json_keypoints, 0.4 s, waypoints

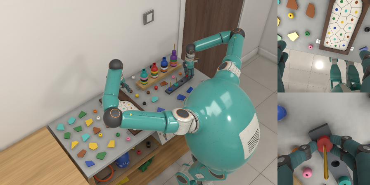R 400 -360 34, 0 1 -100, -87 49 0, 21, tips 0 -20 145, 12 18 146, -12 19 146. L 476 240 252, 0 0 -100, 0 -100 0, 126, tips 0 75 145, 12 -74 147, -12 -74 147. Base. Camera -371 991 1434, 48 -51 -71, -76 -65 -4
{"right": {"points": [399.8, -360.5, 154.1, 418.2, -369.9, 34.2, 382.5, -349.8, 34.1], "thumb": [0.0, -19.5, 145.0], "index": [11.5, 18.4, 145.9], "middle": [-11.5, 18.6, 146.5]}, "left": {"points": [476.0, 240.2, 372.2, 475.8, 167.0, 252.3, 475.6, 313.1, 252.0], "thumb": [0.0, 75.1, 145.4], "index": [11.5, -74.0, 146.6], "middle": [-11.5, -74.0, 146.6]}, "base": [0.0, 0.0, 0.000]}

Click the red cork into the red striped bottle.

{"right": {"points": [400.4, -360.3, 174.6, 412.2, -365.9, 54.6, 389.7, -353.3, 54.6], "thumb": [0.0, -8.4, 140.8], "index": [11.5, 10.9, 143.4], "middle": [-11.5, 9.2, 143.6]}}
